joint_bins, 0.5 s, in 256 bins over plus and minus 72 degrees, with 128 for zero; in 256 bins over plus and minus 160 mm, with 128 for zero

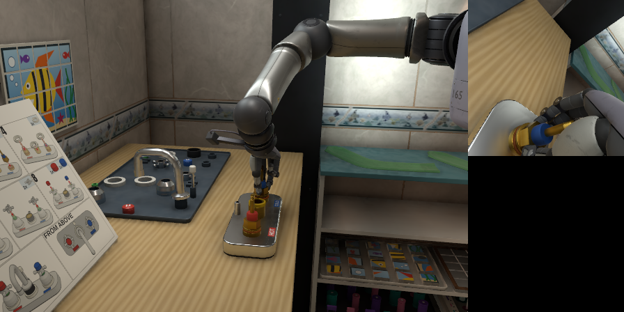R joints 92 30 62 88 92 100 -2, 454 -163 58, 0 0 -100, -52 -86 0, 20, tips 13 23 104, 20 57 105, 5 55 105, -8 35 48. Torso joints 825. Base. Camera 622 707 396, -12 -95 -29, -99 12 1

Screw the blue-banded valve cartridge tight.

128 127 127 125 130 127 128 80 126 111 133 129 139 131 128 137 131 128 128 128 128 128 128 128
